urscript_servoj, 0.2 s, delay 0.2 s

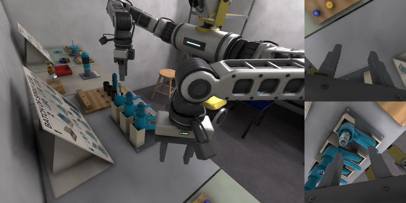R joints 115 37 -106 113 -72 82 -68, 388 -120 217, 1 0 -100, -64 -77 0, 44. L joints 111 54 -112 95 -78 84 -92, 468 290 184, 0 0 -100, 76 -65 0, 48. Torso joints 417. Base. Camera 672 426 497, -54 -63 -56, -80 60 8
servoj([2.0051, 0.6447, -1.8454, 1.9667, -1.2606, 1.4362, -1.1899]) # right
rq_move(152) # right
servoj([1.9348, 0.9396, -1.9564, 1.6537, -1.3623, 1.4687, -1.6128]) # left
rq_move(144) # left
set_torso([0.417])
set_base([0.000, 0.000, 0.0000])

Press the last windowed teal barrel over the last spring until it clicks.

servoj([2.0238, 1.0448, -1.9444, 2.1747, -1.3785, 1.4725, -1.4579]) # right
servoj([1.9364, 0.9395, -1.9561, 1.6540, -1.3623, 1.4706, -1.6123]) # left
set_torso([0.416])
set_base([0.000, 0.000, 0.0001])
